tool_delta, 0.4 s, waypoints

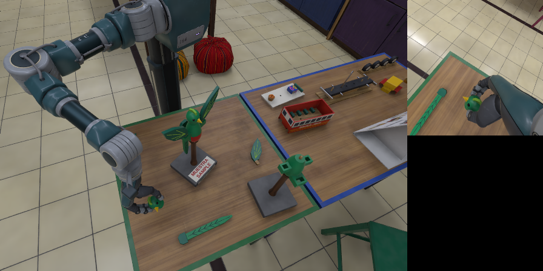R -130 635 204, 60 80 1, -72 55 -42, 33, tips 14 22 125, 23 69 126, 6 70 126, -10 43 56, -22 42 51. Base. Camera 748, 2 81 58, 100 -3 0

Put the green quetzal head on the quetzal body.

R550468498501533562486t501514497i499494499m500492498r500500500l501500500 B500500500
